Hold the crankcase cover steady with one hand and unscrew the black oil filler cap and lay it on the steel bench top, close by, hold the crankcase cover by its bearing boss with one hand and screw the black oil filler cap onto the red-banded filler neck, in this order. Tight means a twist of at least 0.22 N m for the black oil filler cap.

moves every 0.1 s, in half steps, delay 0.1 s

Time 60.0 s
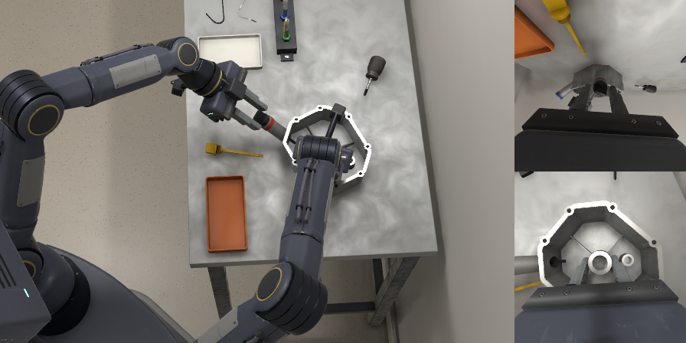C568 R534909426512591540596500471041e513830330 L501891438568570479523506597033e405815407

L499500497422418525500
L498498499428424521467
L498498499451450515500
L498498499477476507500
R498498499
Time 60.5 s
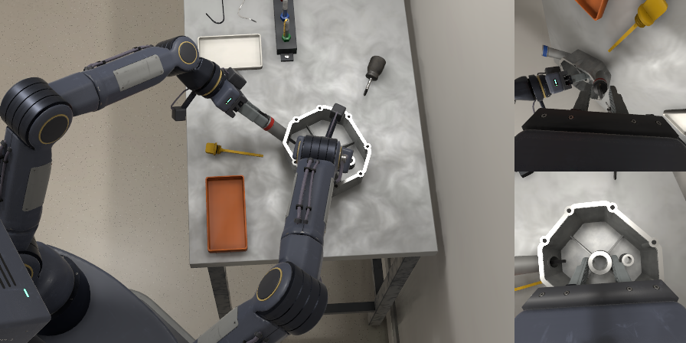C568 R534909426512591540596500472041e513830330 L501891438568570479464557574033e409814403

L498498499500498500500
hold
hold
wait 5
L499500502
hold
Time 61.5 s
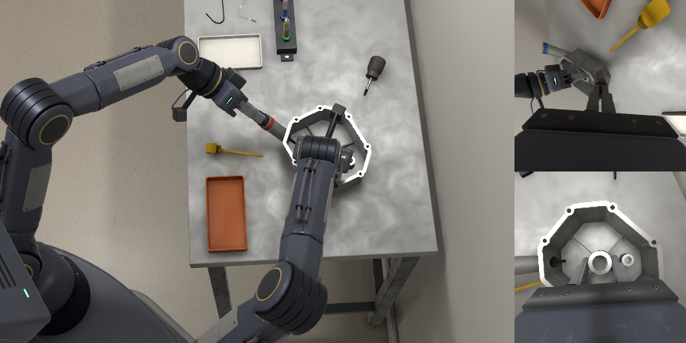C568 R534909426512591540596500471041e513830330 L501891438568571480462557573004e409814402

hold
hold
L498500499531530491500
L498500499561562481500
L498500499577580477500
L498500499577580477500
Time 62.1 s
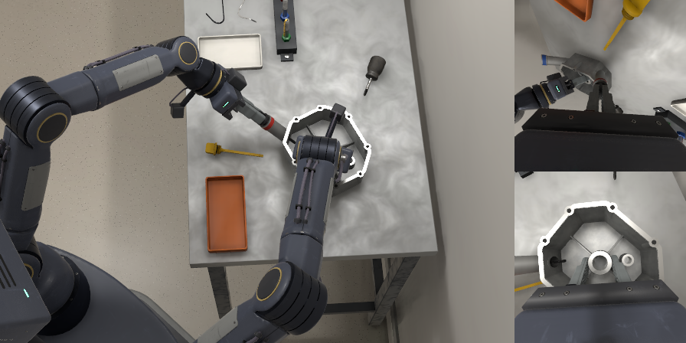C568 R534909426512591540596500471041e513829330 L501891438568571480483542589004e408814404

L498500499576580476500
L498500499578582475500
L498500499578582475500
L498500499577582477500
L498500499577580477500
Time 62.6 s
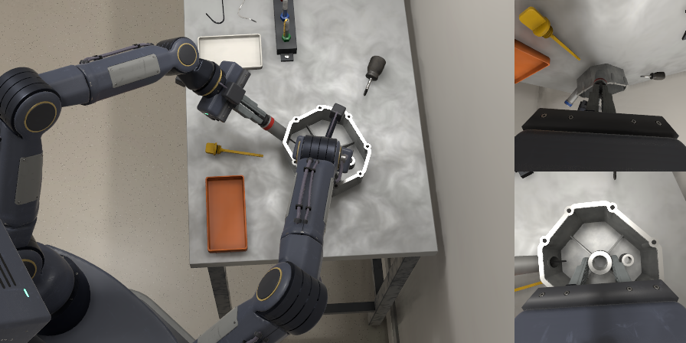C568 R534909426512591540596500471041e513829330 L501891438568570480551474582004e403816409

L498500499577580477500e491508515
L498500499578582475500
L498500499577582477500
L498500499578582475500
L498500499577580477500
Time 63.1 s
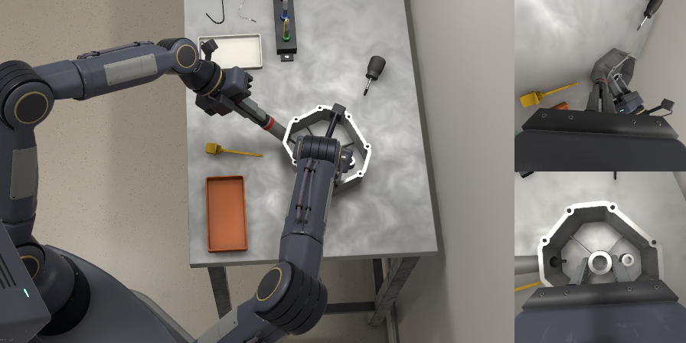C568 R534909426512591540596500471041e513830330 L501891438568570479572430498004e399818413

L498500499577580477500
L498500499577580477500
L498500499577580477500
L498502499577580477500
L498502499577580477500
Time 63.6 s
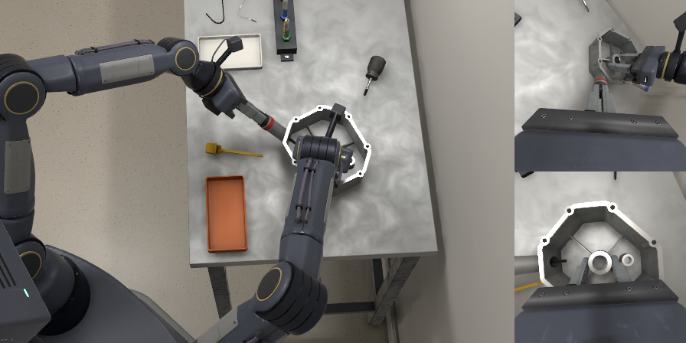C568 R534909426512591540596500471041e513830330 L501892438568571480525452416004e395821418

L498502499578582475500
L498502499578582475500
L500502500577580477500
L500502500578580475500
L500502500576580476500
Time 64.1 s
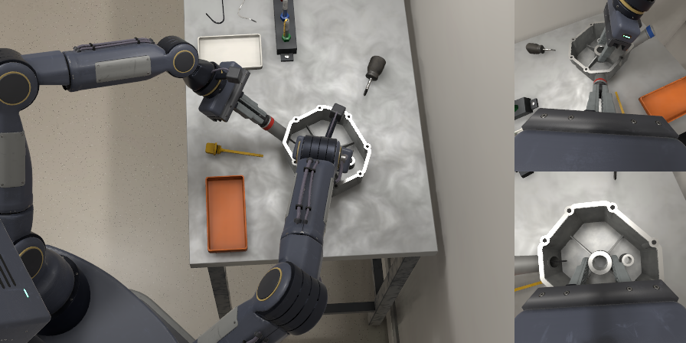C568 R534909426512591540596500471041e513830330 L501892438568571479454519413004e391826424

L500502500577580477500
L500502500577580477500
L498502499578580475500
L498502499578580475500
L500500500578582475500
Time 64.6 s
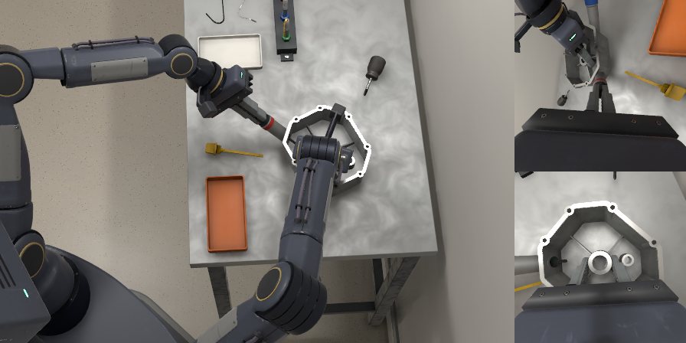C568 R534909426512591540596500471041e513830330 L501892438568570479427568491004e387832430

L500500500572574479529
L500500500546548486500
L498500499520520494500
hold
hold
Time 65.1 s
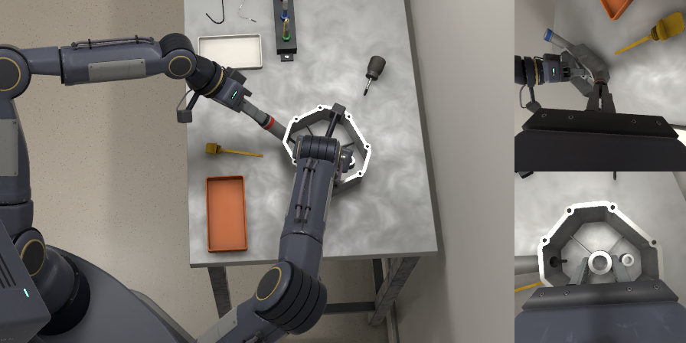C568 R534909427512591540596500471041e513829330 L501892438568571479450565558004e385838434

hold
hold
hold
L499498497494494501500
L499498497470468510500
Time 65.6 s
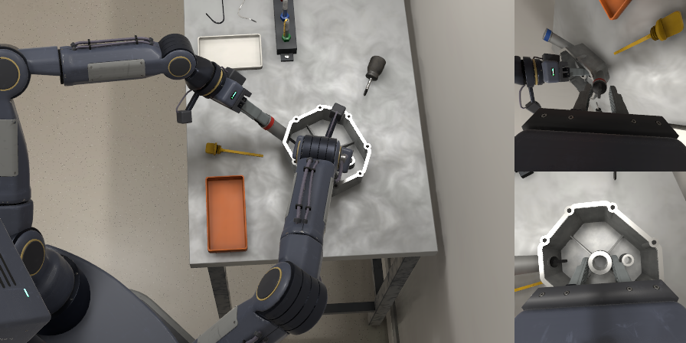C568 R534909427512591540596500471041e513829330 L501892438568571480450565558033e385838434

L499498497442440518500
L501498498427422523500
L501498498425420522500
L499498497425420522500
L498500499424422524500
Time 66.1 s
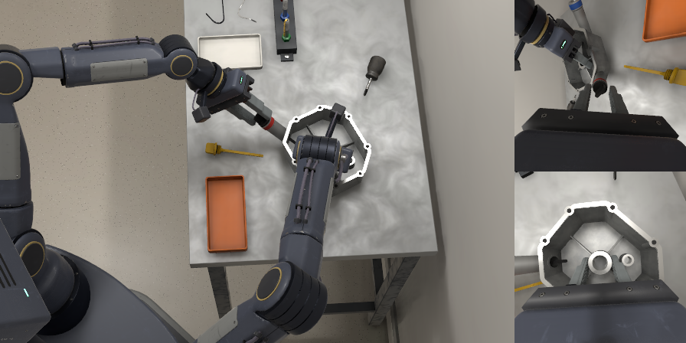C568 R534909427512591540596500471041e513830330 L501892438568571480427568492033e387832430

L498498499422420525500
L498498499423420523500
L499498497423418523500
L499498497424420524500
L499498497424422524500
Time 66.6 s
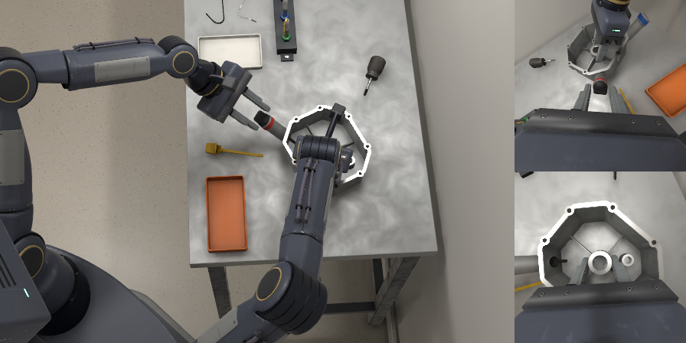C568 R534909427512591540596500471041e513830330 L501892438568570480454519413033e391826424

L498498499423420523500
L498500499424420524500
L498500499424420524500
L499498497422418525500
L498498499423418523500
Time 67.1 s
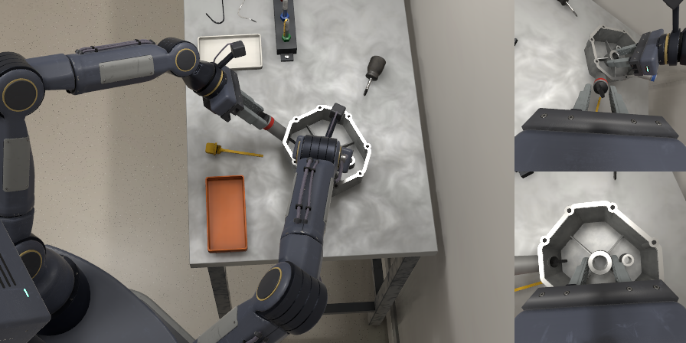C568 R534909426512591540596500471041e513830330 L501892438568571480523454414033e395821419

L498498499424420524500
L498498499423420523500
L499498497424422524500
L499500497424420524500
L499500497425420522500
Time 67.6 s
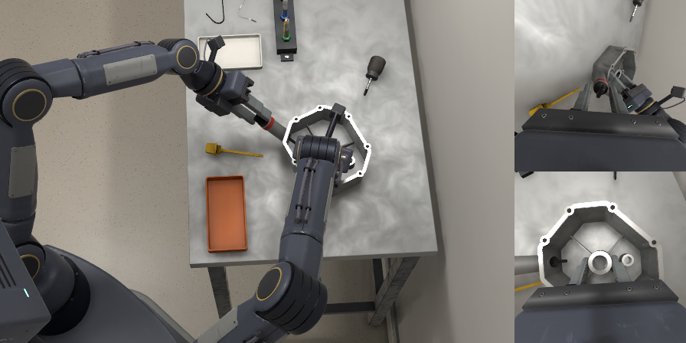C568 R534909426512591540596500471041e513830330 L501892438568571480572430496033e399818413

L498500499423420523500
L498498499423418523500
L500498500424420524500
L499498497423420523500
L498498499423420523500
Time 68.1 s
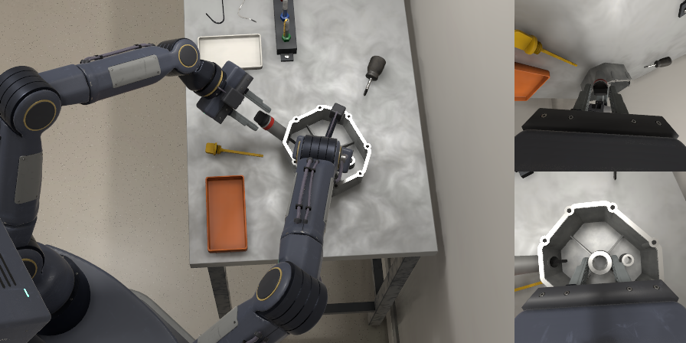C568 R534909426512591540596500471041e513830330 L501892438568571480553472580033e404816408

L498498499423418523500
L498498499424418524500
L498500499424420524500
L499498497427424523467
L499498497451450515500
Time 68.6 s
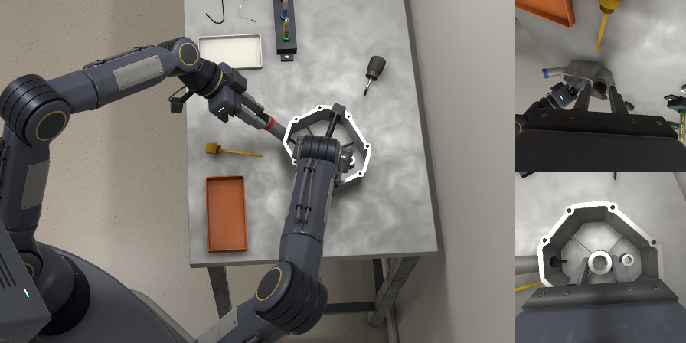C568 R534909426512591540596500471041e513830330 L501892438568571480485540590033e408815404

L501498498477474507500
L497500501493492503500
hold
hold
hold
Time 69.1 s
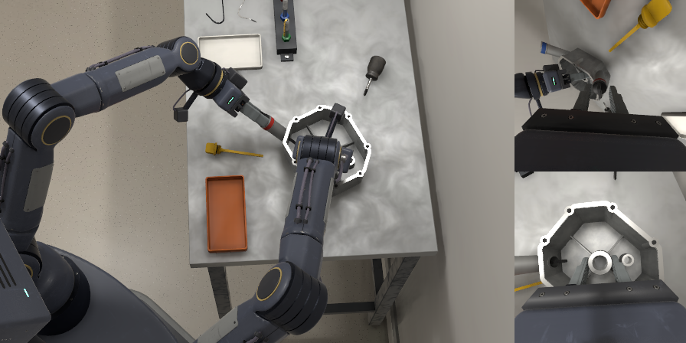C568 R534909426512591540596500471041e513830330 L501892438568571480462557573028e410814402

hold
hold
hold
L498500499530532490500
L498500499561564481500
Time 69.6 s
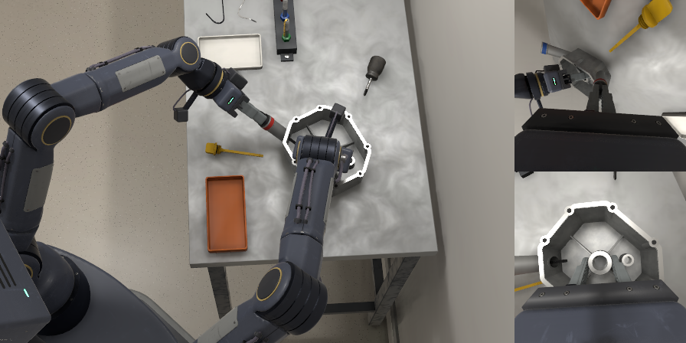C568 R534909426512591540596500471041e513830330 L501892438568571480463557574004e410814402

L498500499578582475500
L498500499578582475500
L498500499580584477500
L498500499581584475500
L498500499578582475500e490508517
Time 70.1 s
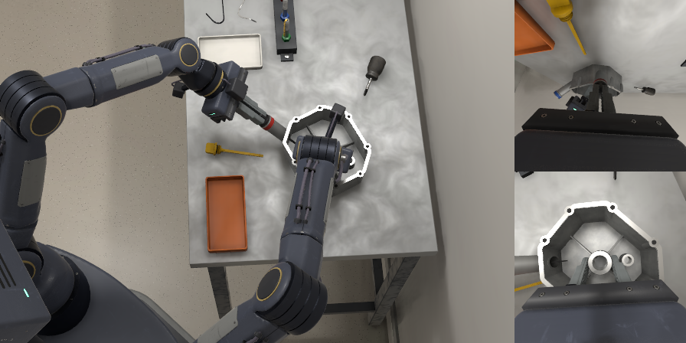C568 R534909426512591540596500471041e513830330 L501892438568571480534495594004e406815407

L498500499578582475500
L498500499578582475500
L498500499578582475500
L498500499577582477500
L498500499577582477500
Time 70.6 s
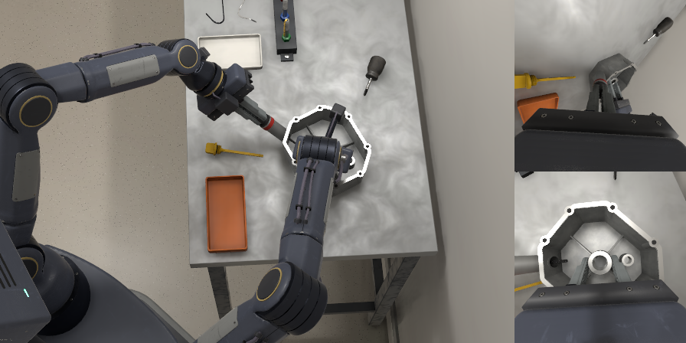C568 R534909426512591540596500471041e513830330 L501892438568570480573437525004e402817411

L498500499578582475500
L498500499578582475500
L498500499578582475500
L498500499577580477500
L498500499580582477500
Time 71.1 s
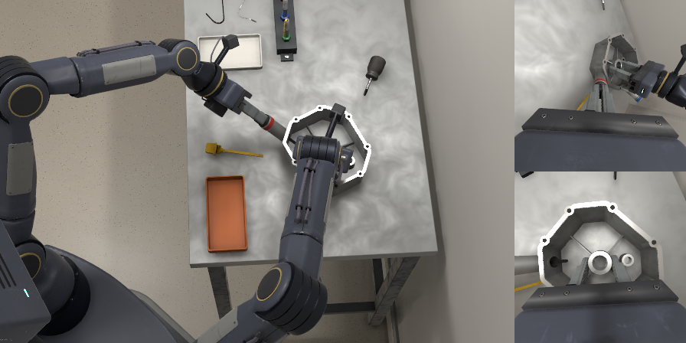C568 R534909426512591540596500471041e513830330 L501892438568570480542440432004e397820416

L498500499577580477500
L498502499580582477500
L498502499580582477500
L500502500580582477500
L500502500575578478529
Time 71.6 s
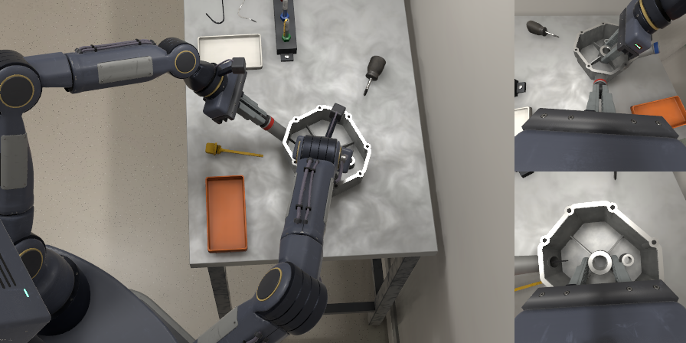C568 R534909426512591540596500471041e513830330 L501892438568571480472500404004e393824422

L500500500549550485500
L500500500520520494500
hold
L499498497
hold
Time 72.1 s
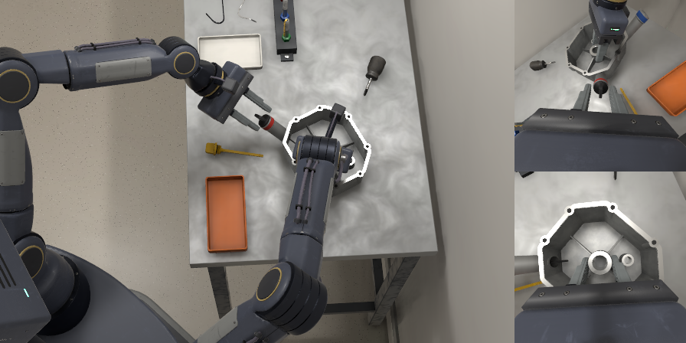C568 R534909426512591540596500471041e513830330 L501892438568570480446529421033e391827425

L499498497494494501500
L499498497469468509500
L498498499441438520500
L498498499424420524500
L499498497423418523500
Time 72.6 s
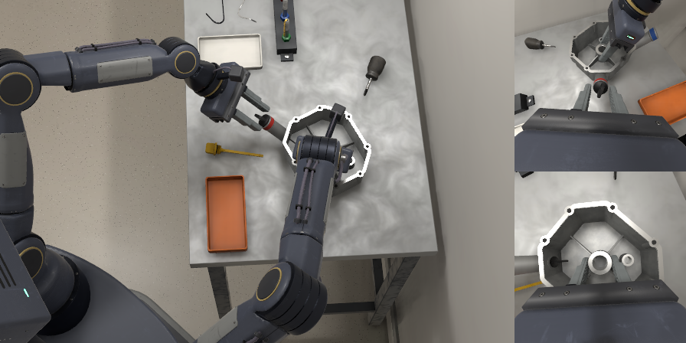C568 R534909426512591540596500471041e513830330 L501892438568571480471500404033e392825423

L499500497423418523500
L498498499422418525500
L498498499420418523500
L498498499420418523500
L499498497422418525500
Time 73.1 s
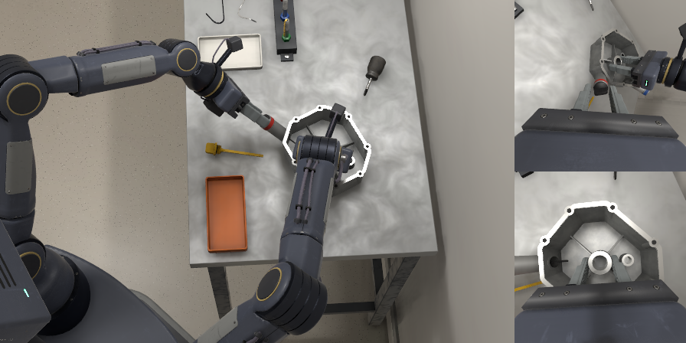C568 R534909426512591540596500471041e513830330 L501892438568570480543439433033e396821417

L501498498422418525500
L500498500422418525500
L498500499423418523500
L499498497423418523500
L499500497425422522467
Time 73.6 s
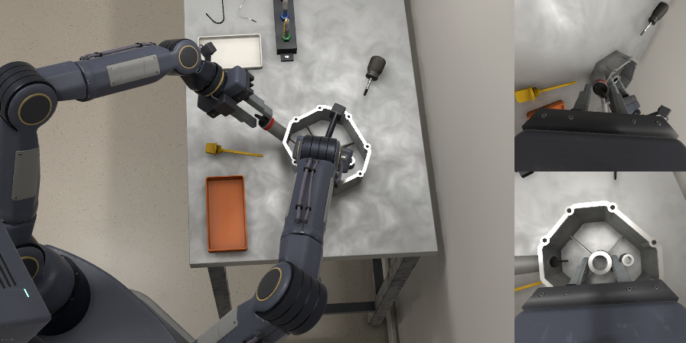C568 R534909426512591540596500471041e513830330 L501892438568571480573437527033e401818412

L498498499448448515500
L498498499477476507500
hold
L498500499499498502500
hold
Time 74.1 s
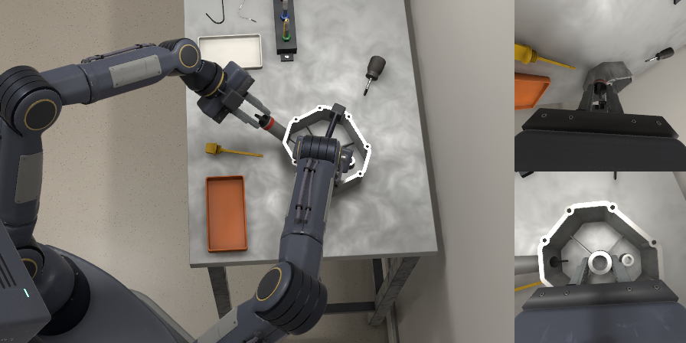C568 R534909426512591540596500471041e513830330 L501892438568571480563458565015e403816409

hold
hold
L499498497
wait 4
L500498496
hold
hold
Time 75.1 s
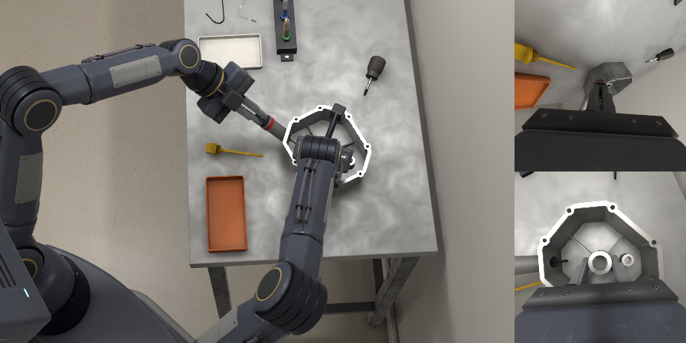C568 R534909426512591540596500471041e513830330 L501892438568571480563459566004e404816409

hold
L499498497530532490500
L499498497558562482500
L499498497575578478500
L499498497575580478500
L499498497575580478500
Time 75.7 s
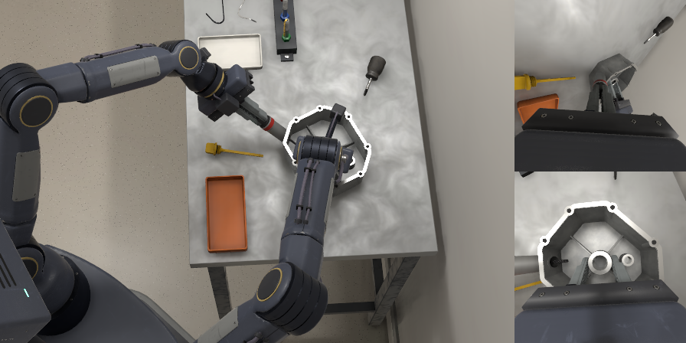C568 R534909426512591540596500472041e513830330 L501892438568571480573437525004e401817411

L499500497575580478500
L499500497575580478500
L499500497575578478500
L499500497575578478500
L498500499572578479500
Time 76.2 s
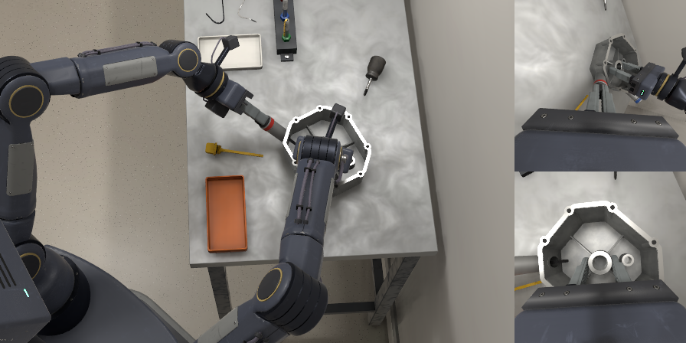C568 R534909426512591540596500472041e513830330 L502892438568571480545438435004e397820417

L498500499561566481500
L498502499548550487500
L498502499537536490500
L498502499528528493500
L498502499519520495500
